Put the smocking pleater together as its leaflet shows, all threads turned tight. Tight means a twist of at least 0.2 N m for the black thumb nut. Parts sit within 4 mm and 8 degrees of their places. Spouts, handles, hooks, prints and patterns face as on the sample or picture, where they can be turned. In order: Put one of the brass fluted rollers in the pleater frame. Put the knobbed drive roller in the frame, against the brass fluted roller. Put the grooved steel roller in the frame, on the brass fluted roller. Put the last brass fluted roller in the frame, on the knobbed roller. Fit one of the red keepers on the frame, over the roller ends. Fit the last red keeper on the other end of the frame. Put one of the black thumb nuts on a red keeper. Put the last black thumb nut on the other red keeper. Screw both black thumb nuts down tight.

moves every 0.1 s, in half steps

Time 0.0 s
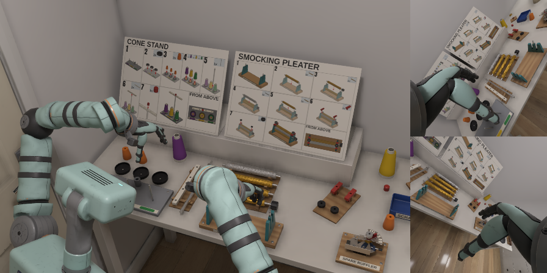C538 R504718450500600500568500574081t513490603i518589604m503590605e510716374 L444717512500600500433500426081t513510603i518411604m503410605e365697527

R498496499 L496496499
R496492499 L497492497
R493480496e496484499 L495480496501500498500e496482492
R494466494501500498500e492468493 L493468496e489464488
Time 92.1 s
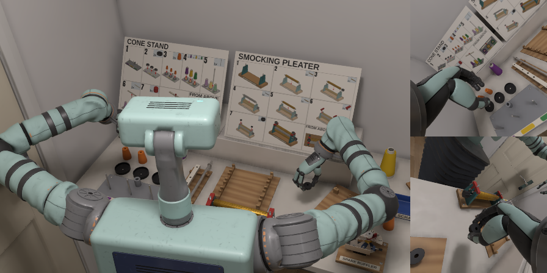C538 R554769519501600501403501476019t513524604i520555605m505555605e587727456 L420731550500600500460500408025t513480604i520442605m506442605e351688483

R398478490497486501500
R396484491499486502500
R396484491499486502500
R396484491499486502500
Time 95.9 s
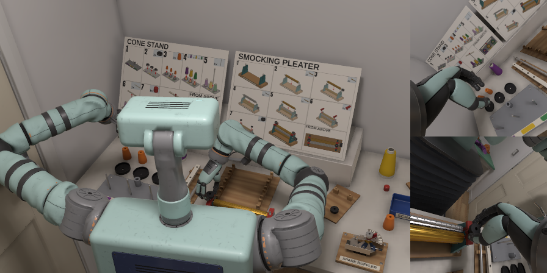C538 R482768515500600500419500442019t512523604i520555605m506555605e551731481 L420731550500600500460500408025t513480604i520442605m506442605e351688483

hold
hold
R501502496
R501506496500506500500
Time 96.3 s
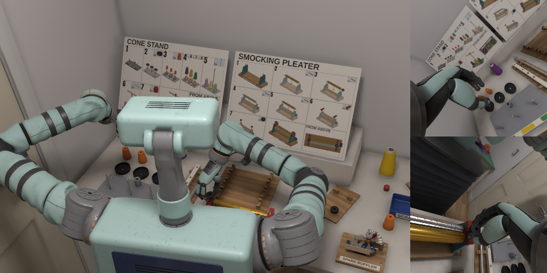C538 R482768515500600500418500442019t512523604i520554605m506555605e551731480 L420731550500600500460500408025t513480604i520442605m506442605e351688483

R501504496500540500500e521524482
R501500496500574500500
R504500495500588500500
R503502497500592500500
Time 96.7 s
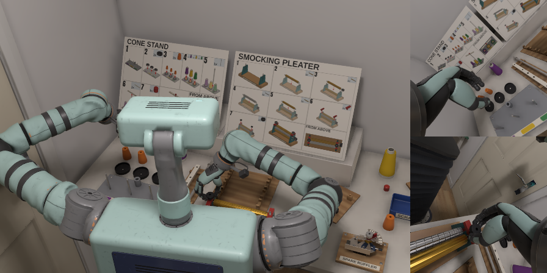C538 R482769515500600500400500492019t511523604i520554605m506556605e559736475 L420731550500600500460500408025t513480604i520442605m506442605e351688483

R501502496500594500500e538522468
R501500496499588502500
R503500497501554503500
Rt504513497i499495499m499493497
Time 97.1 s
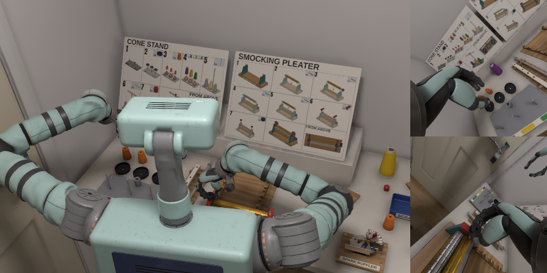C538 R481769515499600500409499541019t511524604i520554605m506556605e565739470 L420731550500600500460500408025t513480604i520442605m506442605e351689483

R501500496500504500500
hold
hold
R501496498
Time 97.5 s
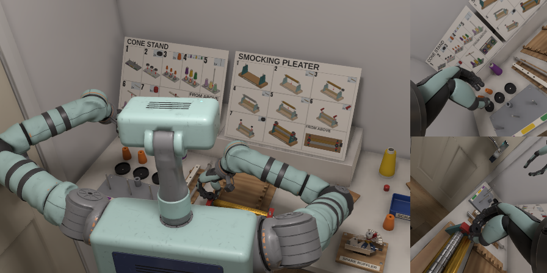C538 R481769515499600500409499542019t512524604i520555605m505555604e565739470 L420731550500600500460500408025t513480604i520442605m506442605e352688483

hold
R501498496
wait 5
Rm500494498
Rt501506499i500497499m500497499
Rt500499500i500501500m500501500
hold
Rt500498500i500502500m500502500
Rt500498500i500502500m500502500
Rt500497500i500504500m500503500
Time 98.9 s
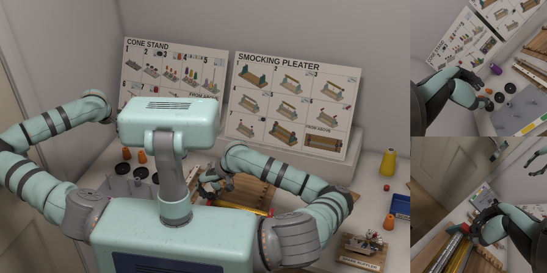C538 R481769515500600500409500542023t512521604i520557605m505558605e565739470 L420731550500600500460500408025t513480604i520442605m506442605e351688483

Rt500493500i500508500m500508500
Rm500506500
hold
hold
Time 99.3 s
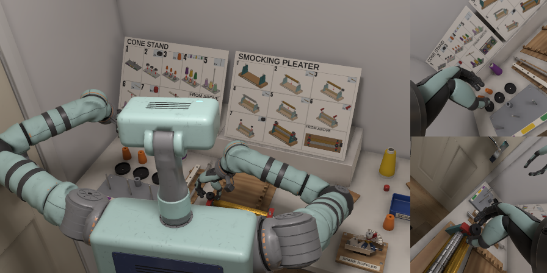C538 R481769515500600500409500542037t512515604i520564605m505564605e565739470 L420731550500600500460500408025t513480604i520442605m506442605e351688483

R501496498
hold
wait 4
R503484497
R503466497
